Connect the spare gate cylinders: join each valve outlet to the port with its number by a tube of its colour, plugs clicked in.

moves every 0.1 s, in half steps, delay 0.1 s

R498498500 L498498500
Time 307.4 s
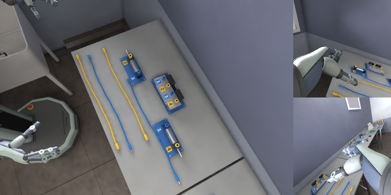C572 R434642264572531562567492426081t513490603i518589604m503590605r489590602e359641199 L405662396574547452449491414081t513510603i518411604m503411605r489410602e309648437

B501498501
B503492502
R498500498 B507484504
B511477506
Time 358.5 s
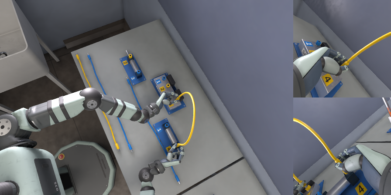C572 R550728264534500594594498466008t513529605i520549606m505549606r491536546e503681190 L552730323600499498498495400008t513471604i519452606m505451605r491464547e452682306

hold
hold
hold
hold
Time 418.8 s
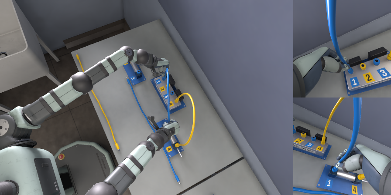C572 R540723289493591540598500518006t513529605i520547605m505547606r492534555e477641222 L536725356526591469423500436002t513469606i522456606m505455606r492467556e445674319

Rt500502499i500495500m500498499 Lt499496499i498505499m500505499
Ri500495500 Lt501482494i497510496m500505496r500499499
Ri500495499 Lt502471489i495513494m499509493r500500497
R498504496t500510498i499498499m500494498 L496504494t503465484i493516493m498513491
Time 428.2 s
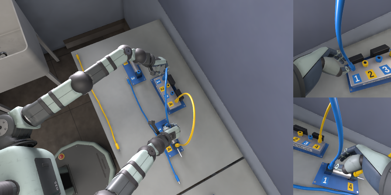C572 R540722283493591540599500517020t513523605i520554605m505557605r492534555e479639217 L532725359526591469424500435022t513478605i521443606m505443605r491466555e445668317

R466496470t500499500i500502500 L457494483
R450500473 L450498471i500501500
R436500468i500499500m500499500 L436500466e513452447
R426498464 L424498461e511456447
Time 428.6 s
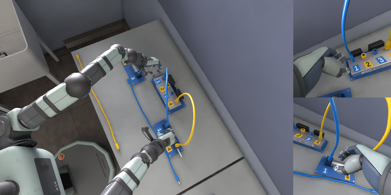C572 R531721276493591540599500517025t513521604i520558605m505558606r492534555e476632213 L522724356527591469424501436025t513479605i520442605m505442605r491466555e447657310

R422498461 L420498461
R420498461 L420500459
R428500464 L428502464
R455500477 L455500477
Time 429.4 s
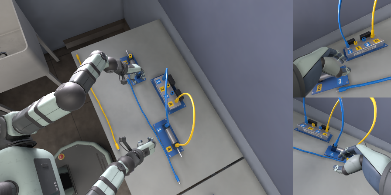C572 R511721267493591540599500517024t513521604i520558605m505558606r492534555e466622209 L502724347527591469424501435024t513479605i520442605m505442605r491466555e447644296

hold
R496496498
L498498498
hold
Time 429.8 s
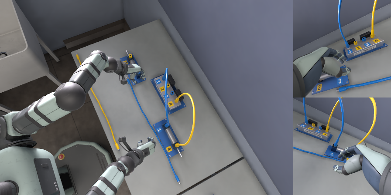C572 R511721267493591540599500517024t513521604i520558605m505558606r492534555e466622209 L501724346527591469424501435024t513479605i520442605m505442605r491466555e447644296

hold
B500502500
B500509500
B500519500
B500530500
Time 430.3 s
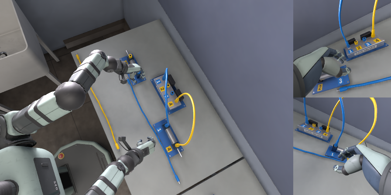C572 R511721268493591541599500517024t513521604i520558605m505558606r492534555e465622211 L501723348526592470424501435024t513479605i520442605m505442605r491466555e446644297

R494498508 L494502508498500500500 B500539500
L494502506 B499547500
B499553500
B499558500
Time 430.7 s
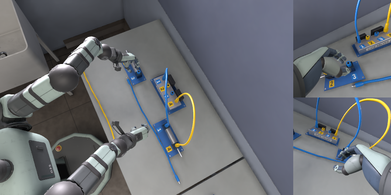C572 R502721285493591540599500517024t513521604i520558605m505558606r492534555e458622225 L493724365526591469424500435024t513479605i520442605m505442605r491466555e439644312

B499562500
B499563500
B499563500
B499561500
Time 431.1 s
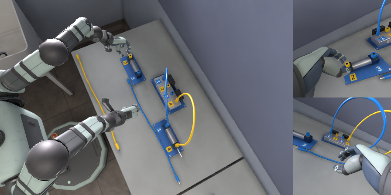C572 R491721309493591540599500517024t513521604i520558605m505558606r492534555e447622248 L481724389526591469424500435024t513479605i520442605m505442605r491466555e428644335

B499557500
B499551500
B499544500
B499535500
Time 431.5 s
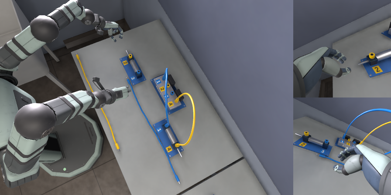C572 R480721331493591540599500517024t513521604i520558605m505558606r492534555e436622271 L470724411526591469424500436024t513479605i520442605m505442605r491466555e417644358

B500527500
B500517500
hold
hold
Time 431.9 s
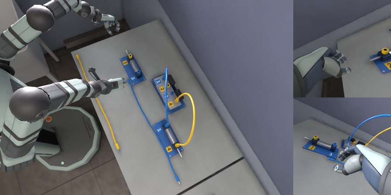C572 R476721341493591540599500517024t513521604i520558605m505558606r492534555e430622282 L466724420526591469424500435024t513479605i520442605m505442605r491466555e412644368

hold
hold
hold
hold
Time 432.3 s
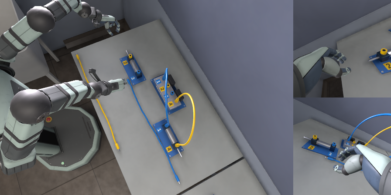C572 R476721339493591540599500517024t513521604i520558605m505558606r492534555e430622282 L466724419526591469424500436024t513479605i520442605m505442605r491466555e412644369

hold
hold
hold
Rt500499500i500502501
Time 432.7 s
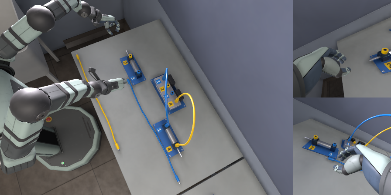C572 R476721340493591540599500517024t513521604i520558605m505558606r492534555e430622282 L466724419526591469424500435024t513479605i520442605m505442605r491466555e412644369

Rt500493501i499509502m499493495
Rt500482501i497520501m499484481
Rt500474500i495526499m500480466
Rt500475498i494522497m501487465
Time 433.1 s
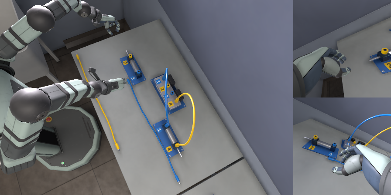C572 R476721340493591540599500517036t513510606i518571607m504545594r492534555e430622282 L466724419526591469424500435024t513479605i520442605m505442605r491466555e412644369

Rm501495479
Rm500499492
Rm500500496
hold
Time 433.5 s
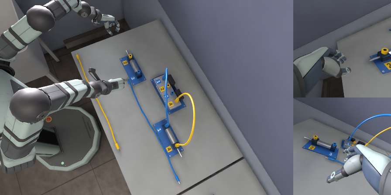C572 R476721340493591540599500517060t513490603i513588604m505536566r492534555e430622282 L466724419526591469424500435024t513479605i520442605m505442605r491466555e412644369

R490498499500498500500t500507501i499497501 L490498497498504498500t500502500i500498500m500497500
R474498504502492500500t500510498i499493501m500500499 L476498497492510496500
R449500511502488500500t500513493i500490497 L456500493488514493500t500502500
R423502515502486500500t500512488i500490492 L432502490486518493500
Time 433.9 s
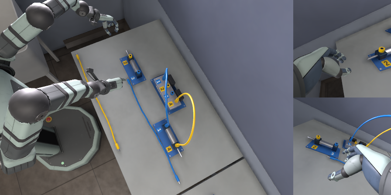C572 R472721341492591541598500521050t513498603i512583605m505537563r492534555e430621282 L463724419526590464421499439028t513481605i520440605m505440605r491466555e411644372

R407508519502486502500t500511488i500491488e489498509 L420508489486518491500
R405516518502486502500t500505493i500491489e508510508 L419516487486518491500e462504568
R409526519502486502500t500504497i500496494e509518521 L421526485486518493500e447504577
R411532519502486500500t500501500i500498499e506524532 L423528485486518493500e437506580
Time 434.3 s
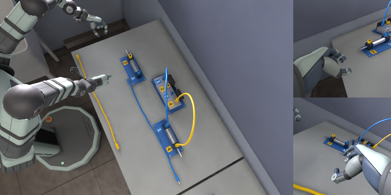C572 R453724345487590541595500531031t513509591i513570593m505537563r492534555e427621284 L446727416526584452413499450029t513481605i520440605m505440605r491466555e404643384

R411536517502486500500t500503499i500498500m500500499e518534535 L423530487486518491500e431514580
R411538517502486502500t500501499i500499499e532546536 L425534488486520491500e427526578
R429534514502488502500t500503499i500499499e532548532 L440534490486520493500e434534570
R458532505502488500500t501507499i501494498m500500498r500500499e531542524 L464532492488516493500e447538555
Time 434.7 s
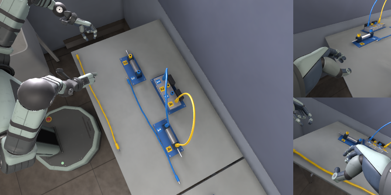C572 R435732350482590540591500541028t513512590i513568592m505537562r492534555e430628291 L430734414524577440407500463029t513481605i520440605m505440605r491466555e389646401

R482522501502490500500t500499500i500499500m500500501r500500501e527530510 L484522495492512496500e464532536
R494510498t500498500m500500501e516516501
Rr500500501
hold
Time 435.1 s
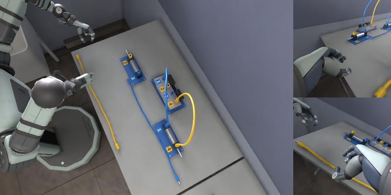C572 R431736351480590539589500546026t513512590i513566591m505537562r492534556e435634294 L427738413521573435405500470029t513481605i520440605m505440605r491466555e381651409

L498498498
hold
hold
hold
hold
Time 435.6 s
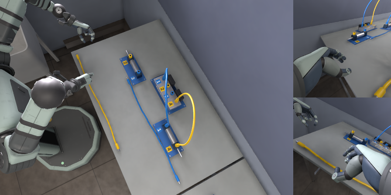C572 R431736351480590539589500546027t513512590i513567591m505537562r492534556e435634294 L427738413521573435405500470029t513481605i520440605m505440605r491466555e381651409

R500500498
L498498498
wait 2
R493526512500502500500t500503500i500497500e519538521
R488554527500504500500t501504500i501495500e532576538
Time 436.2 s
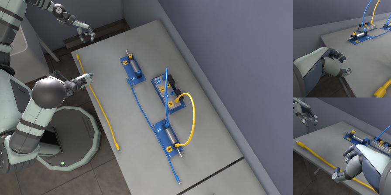C572 R431736351480590539589500546027t513512590i513567591m505537562r492534556e435634294 L427738413521573435405500470029t513481605i520440605m505440605r491466555e381651409

R486568535e534596542
R488564531500504500500t501503500i501495500e530594532 L500498498498500500500
R491548515t500502500i500496500e525574518
R496530502t500502500e516544507
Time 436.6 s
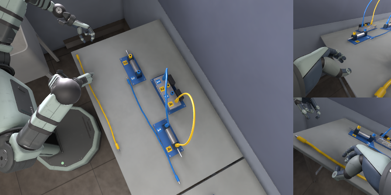C572 R429749358481590539590500544021t514516590i514562591m505537562r492534556e442652302 L427738413521573434405500469029t513481605i520440605m505440605r491466555e381651409

R500512498t500502500e506518502
R498508496t500503501e502510502
R498508496t499507499i501492498m500500499r500500499
Rt500516496i503484494m500500497r500500497
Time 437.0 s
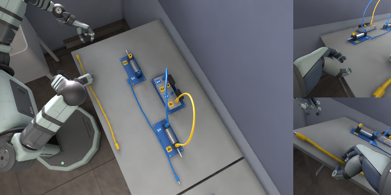C572 R429752359481590540590500544018t515517590i514559591m505537562r492534556e444657303 L427737413521572434405500469029t513481605i520440605m505440605r491466555e381651409

Rt501522491i504479489
Rt502525488i505480487m500500497r500500498
Rt502520490i503484491m500500497r500500498
Rt502520490r500500498
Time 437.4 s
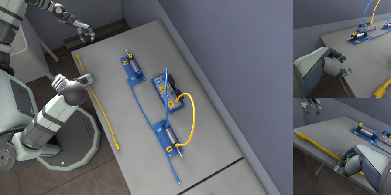C572 R429753359481590539590500544000t516529587i517546586m505537559r492534552e444658303 L427738413521572434405500469029t513481605i520440605m505440605r491466555e381651409

Rt503520489i504482490m500500497r500500498
Rt503521486i504481487r500500498
Rt503522484i504480485m500500498r500500498
Rt503523483i505479484m500500498r500500498
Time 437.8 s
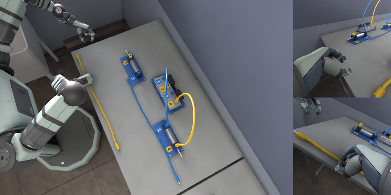C572 R429752359481590540590500544000t515531589i516546589m505537556r492534550e444658303 L427737413521572434405500470029t513481605i520440605m505440605r491466555e381651409

R498504498t504524483i505478484m500500498r500501498
R500496498i505478483e504502496
R500482498t504525481i506477482m500501498e513498487 Le490498503
R502456498t504526479i506476480r500501499e515486477 L500498498
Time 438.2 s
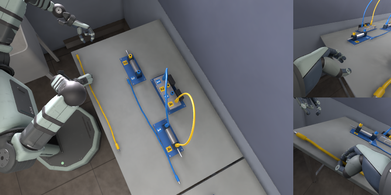C572 R429752359481590539590500544000t515531590i516545590m505537554r492535548e444658302 L427738413521572434405500470029t513481605i520440605m505440605r491466555e381651409

R504432500500502500500t504524482i506478483e510462473 L500496496e488498505
R512424503500506500500t503521485i505481486m500501498r500501498e502452472 Le492498504
R522428507500508500500t502518489i503484489 L502496496500502500500
R529430512500510500500t502516490i503486490m500500499r499501499 L502498496
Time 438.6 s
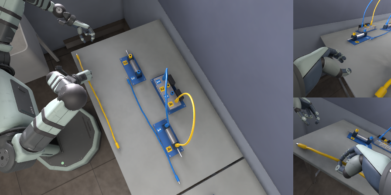C572 R430740360482590540591500542000t515530591i516544592m505538552r492536547e446651297 L427737413521572434405500470029t513481605i520440605m505440605r491466555e379650410

R535432516500514500500m500500501 L502498496
R533432514500514500500t502517490e485456479 L502496496
R529430514500512500500r500500501e483456479 L502496496
R521430509500508500500
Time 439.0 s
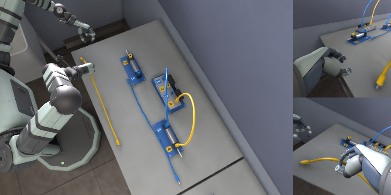C572 R437725363485590541594500533000t515530592i516544592m505538552r491537546e444641292 L428737413520572434405500470029t513481605i520440605m505440605r491466555e379650410

R516440505500506500500 L502498496500502500500
R510476503
R502520498 L502496496
R498548498
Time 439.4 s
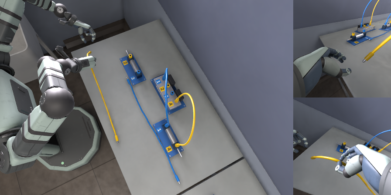C572 R441714365487590542596501528000t515530592i516544592m505538552r491536547e442635288 L428737412520572434404500471029t513481605i520440605m505440605r491466555e379650410

R498552498 L500498498
R498534496
R498512496
hold
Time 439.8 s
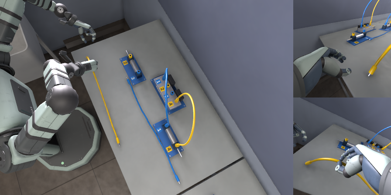C572 R441724365487590542596501528000t515530592i516544592m505538552r491536547e443640292 L429737413520572434404500471029t513481605i520440605m505440605r491466555e380650409

hold
hold
hold
hold
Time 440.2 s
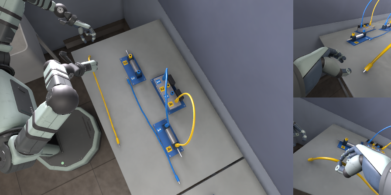C572 R441724365487590542596500528000t515530592i516544592m505538552r491536547e443640292 L429737412520572434404500471029t513481605i520440605m505440605r491466555e380650409

hold
hold
L492510459500492500500
L487522423500484498500
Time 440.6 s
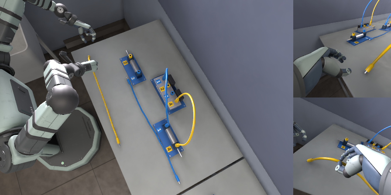C572 R441724365487590542596500528000t515530592i516544592m505538552r491536547e443640292 L429737412520572434404500471029t513481605i520440605m505440605r491466555e380650409

L489524413500484498500
L497524424500488500500
L506522440
L513518457
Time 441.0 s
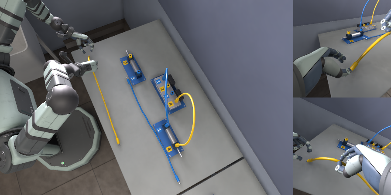C572 R441724364487590542596500528000t515530592i516544592m505538552r491536547e443640292 L427742396527572436408500461029t513481605i520440605m505439605r491466555e384649406

L510510475
hold
hold
hold
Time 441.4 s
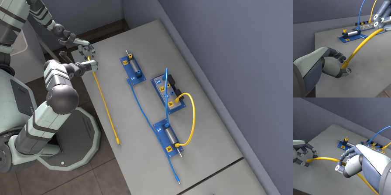C572 R441724365487590542596501528000t515530592i516544592m505538552r491536547e443640292 L429745391527572436408500461029t513481605i520440605m505439605r491466555e386650406

hold
hold
L500498498
L502498498
hold
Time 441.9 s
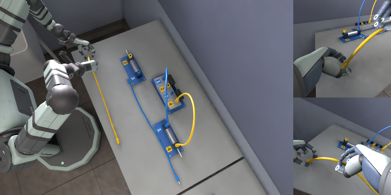C572 R441724365487590542596500528000t515530592i516544592m505538552r491536547e443640292 L429745391527572436408500461029t513481605i520440605m505439605r491466555e386650406

hold
L498500498
hold
L498500500494502498500t500496500i500503500m500504500
